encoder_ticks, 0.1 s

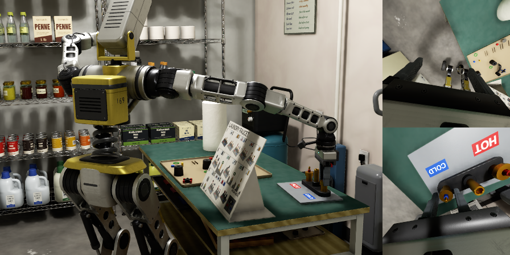R joints 59 77 -97 32 -60 65 -166, 275 -726 65, 0 0 -100, 90 43 0, 38. L joints 125 38 -113 71 -64 99 -149, 511 264 410, 0 0 -100, 2 -100 0, 110. Torso joints 391. Base. Camera -1358 -988 581, 88 43 -19, 44 -90 -2
2723,2927,941,2416,1362,2791,154,38,3472,2476,762,2857,1317,3171,356,110,391,0,0,2048

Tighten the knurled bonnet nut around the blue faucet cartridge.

2720,2924,941,2410,1366,2791,153,0,3472,2476,762,2857,1317,3171,356,110,391,0,0,2048
